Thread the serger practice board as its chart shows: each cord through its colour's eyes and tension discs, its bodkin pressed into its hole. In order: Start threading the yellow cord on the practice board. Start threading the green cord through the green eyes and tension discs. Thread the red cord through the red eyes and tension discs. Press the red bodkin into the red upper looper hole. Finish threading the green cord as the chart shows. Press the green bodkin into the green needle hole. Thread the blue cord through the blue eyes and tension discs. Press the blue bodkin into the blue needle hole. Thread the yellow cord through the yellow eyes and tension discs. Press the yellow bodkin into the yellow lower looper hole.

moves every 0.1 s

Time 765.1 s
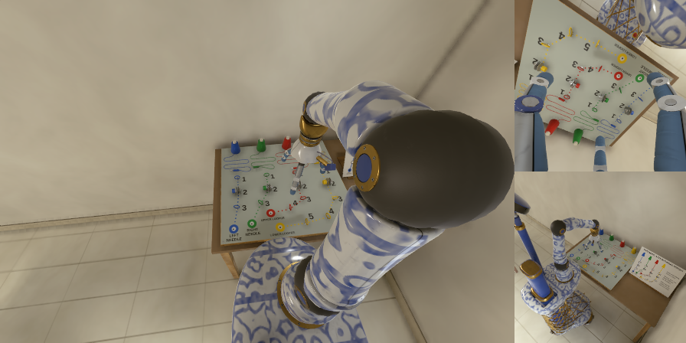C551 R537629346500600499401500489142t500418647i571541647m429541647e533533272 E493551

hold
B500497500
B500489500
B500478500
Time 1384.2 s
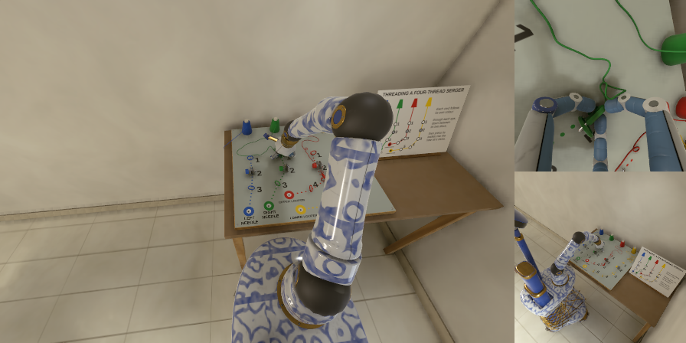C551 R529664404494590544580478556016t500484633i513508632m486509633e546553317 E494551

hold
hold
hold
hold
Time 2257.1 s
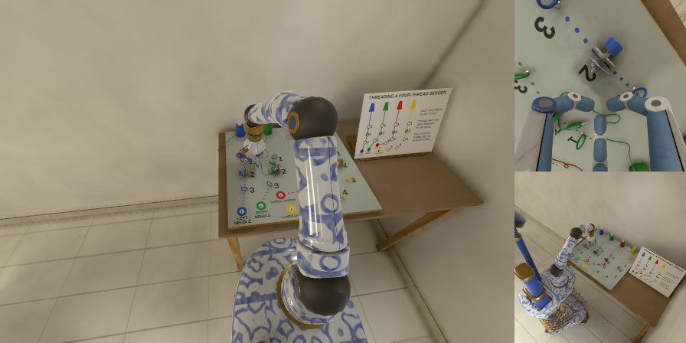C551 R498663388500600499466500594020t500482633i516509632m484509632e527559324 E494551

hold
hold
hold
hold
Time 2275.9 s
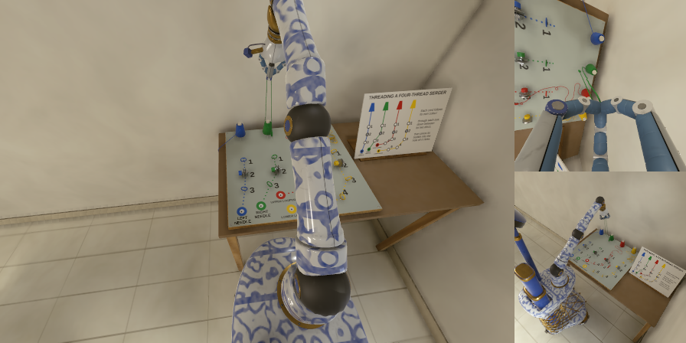C551 R512580424493591541518461590000t500494635i505504635m494504635e526565329 E494551

R500494499e493521513
R501497499e495515509
R500500499500500500500e498506503
hold
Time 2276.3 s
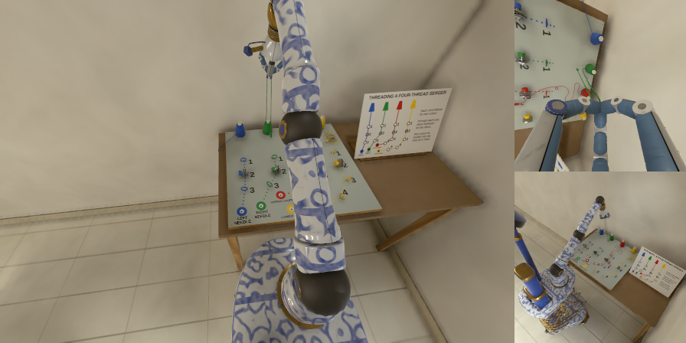C551 R512579424493591541518461590000t500494635i505504635m494504635e524570333 E494551

hold
hold
hold
hold
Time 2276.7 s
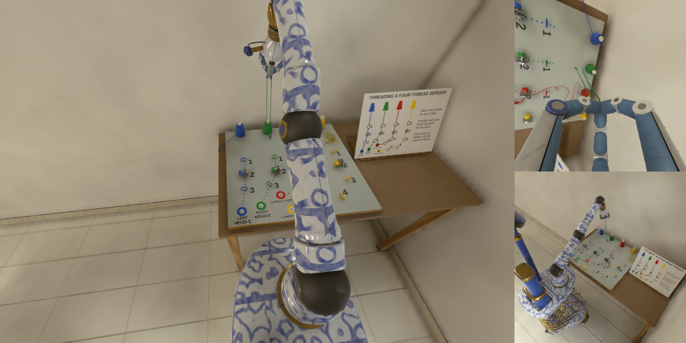C551 R512579424493591541518461590000t500494635i505504635m494504635e524570333 E494551

hold
hold
hold
hold
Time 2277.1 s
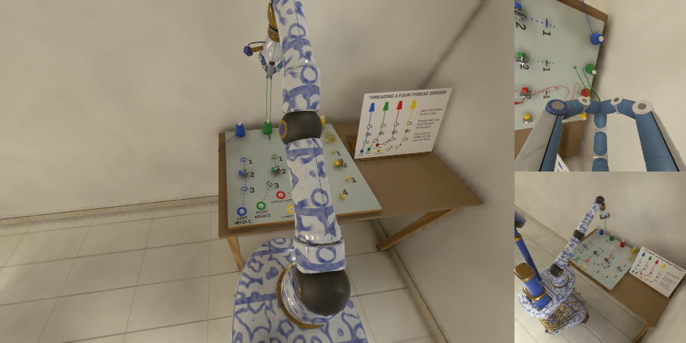C551 R512579424493591541518461590000t500494635i505504635m494504635e524570333 E494551

hold
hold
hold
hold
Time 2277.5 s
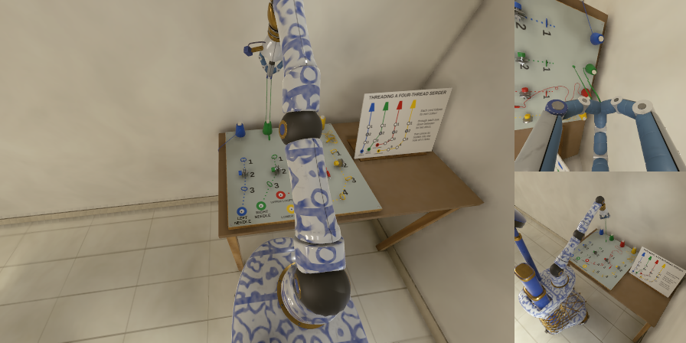C551 R512579424493591541518461590000t500494635i505504635m494504635e524570333 E494551

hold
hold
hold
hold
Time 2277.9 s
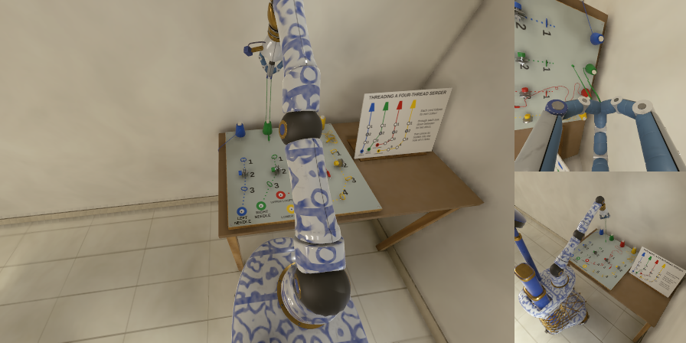C551 R512579424493591541518461590000t500494635i505504635m494504635e524570333 E494551

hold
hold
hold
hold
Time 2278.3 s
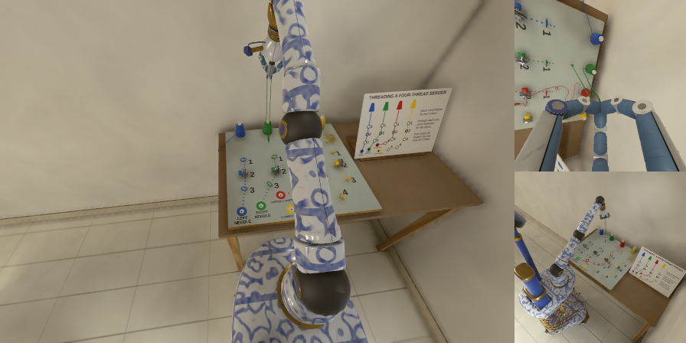C551 R512579424493591541518461590000t500494635i505504635m494504635e524570333 E494551

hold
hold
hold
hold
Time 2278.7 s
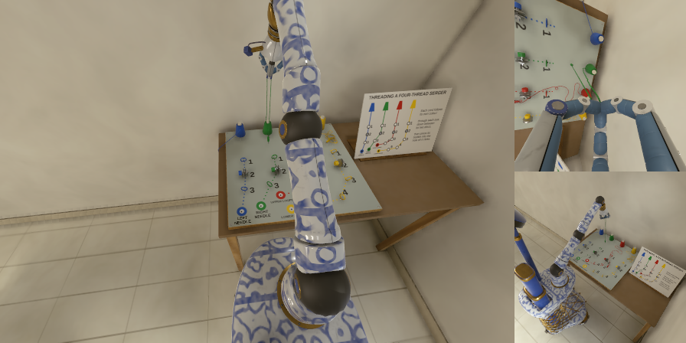C551 R512579424493591541518461590000t500494635i505504635m494504635e524570333 E494551

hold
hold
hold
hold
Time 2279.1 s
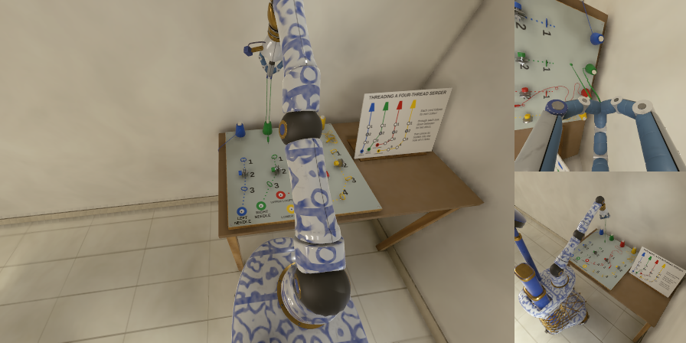C551 R512579424493591541518461590000t500494635i505504635m494504635e524570333 E494551

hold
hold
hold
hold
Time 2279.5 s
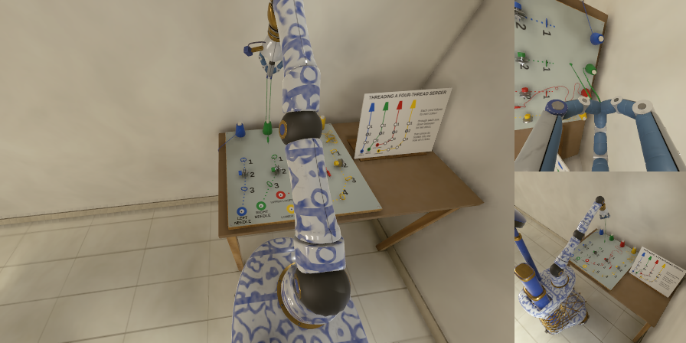C551 R512579424493591541518461590000t500494635i505504635m494504635e524570333 E494551

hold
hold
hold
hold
